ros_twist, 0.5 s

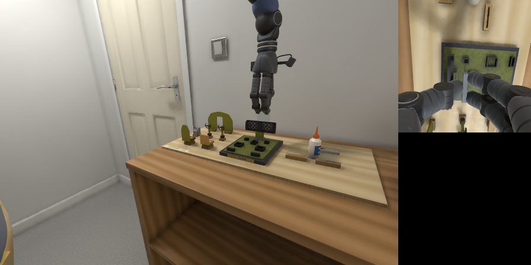R 804 -193 153, -6 0 -100, -100 4 6, 2, tips 0 -13 176, 15 12 178, -15 12 177. Base. Camera 170 -375 277, 77 57 -30, 57 -82 -7

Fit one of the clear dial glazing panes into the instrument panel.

twist: {linear: {x: 0.044, y: 0.084, z: 0.001}, angular: {x: 0.00, y: 0.00, z: 0.00}}
gripper: {position: 0.001}
thumb: {thumb_x: 0.000, thumb_y: 0.000, thumb_z: 0.000}
index: {index_x: 0.000, index_y: 0.000, index_z: 0.000}
middle: {middle_x: 0.000, middle_y: 0.000, middle_z: 0.000}
cmd_vel: {linear: {x: 0.000, y: 0.000}, angular: {z: 0.000}}
